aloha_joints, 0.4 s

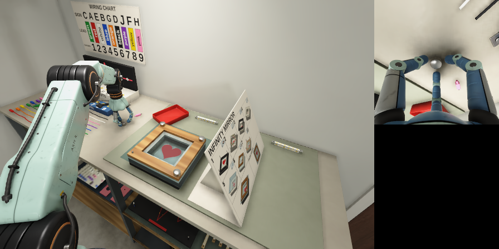R joints -3 55 52 -1 65 20, 648 31 864, 0 -1 -100, 96 -29 0, 40, tips 0 -28 147, 24 14 146, -24 14 147. Torso joints 255. Base. Camera -147 -245 1445, 79 -8 -61, -7 -100 3
[-0.052, 0.955, 0.907, -0.025, 1.128, 0.354, 0.28, 0.000, -0.028, 0.147, 0.024, 0.014, 0.146, -0.024, 0.014, 0.147, 0.255, 0.000, 0.000, 0.000]

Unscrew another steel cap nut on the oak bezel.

[0.001, 0.734, 1.225, -0.015, 1.034, 0.696, 0.19, 0.000, -0.021, 0.144, 0.017, 0.010, 0.144, -0.016, 0.009, 0.144, 0.255, 0.000, 0.000, 0.000]
